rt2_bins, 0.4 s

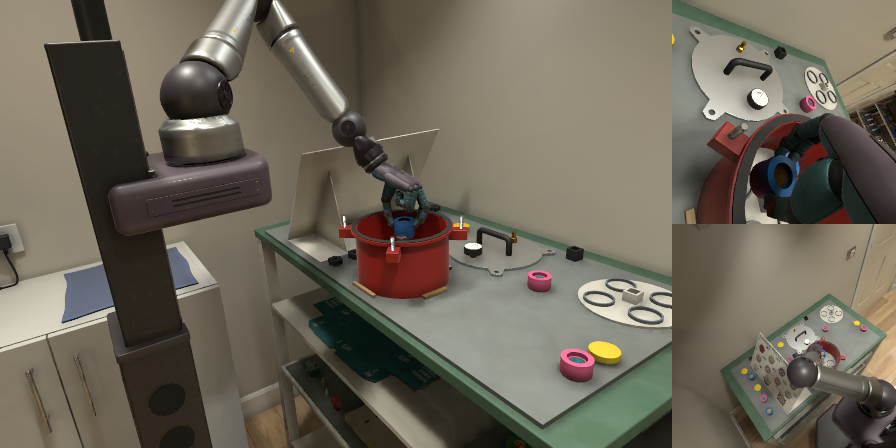R 463 -36 123, -8 -8 -99, 71 -70 0, 38, tips 14 19 124, 23 72 125, 6 72 125, -10 43 56, -22 42 51. Base. Camera -138 -818 471, 45 83 -33, 86 -50 -8

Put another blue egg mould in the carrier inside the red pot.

0 128 128 92 128 128 128 194 128 128 128 128 128 128 128 128 128 128 128 128 128 128 128 128 128 128
